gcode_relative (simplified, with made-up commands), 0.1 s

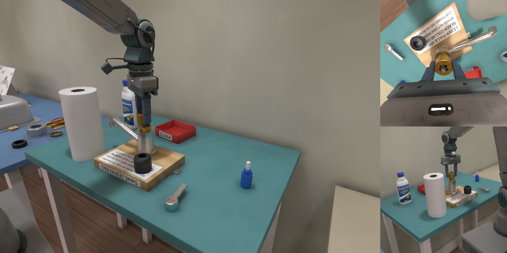R 488 31 151, 0 1 -100, 29 96 1, 41. Camera 100 -495 385, 69 61 -38, 67 -75 1

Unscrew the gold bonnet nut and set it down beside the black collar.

G91 G1 X0.6 Y-2.6 Z15.6 A0.0 B0.0 C-0.9 S31.1
